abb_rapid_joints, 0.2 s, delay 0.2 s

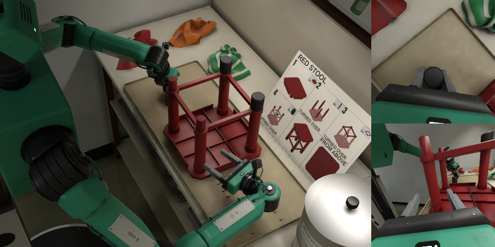R joints 27 25 -20 73 -59 99 -87, 557 -169 123, -32 95 0, 95 32 0, 71. L joints 51 46 -68 103 -141 90 92, 613 296 55, 32 26 -91, 63 -78 0, 41. Torso joints 679. Base. Camera -1 -1039 1378, 32 61 -73, 89 -46 0
T_ROB_R: MoveAbsJ [27.2,25.4,-19.5,72.6,-58.6,99.5,-87.5], vmax, fine, tool0;
T_ROB_R: g_MoveTo 71.0;
T_ROB_L: MoveAbsJ [51.3,45.8,-67.7,103.0,-141.2,89.6,91.6], vmax, fine, tool0;
T_ROB_L: g_MoveTo 41.1;
Set_torso [679.3];
Set_base [0.0,0.0,0.0];

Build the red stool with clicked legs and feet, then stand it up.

T_ROB_R: MoveAbsJ [27.2,25.4,-19.5,72.7,-58.6,99.5,-87.4], vmax, fine, tool0;
T_ROB_L: MoveAbsJ [58.4,46.1,-64.4,109.1,-133.6,96.4,85.6], vmax, fine, tool0;
T_ROB_L: g_MoveTo 1.2;
Set_base [-0.1,-0.2,0.0];
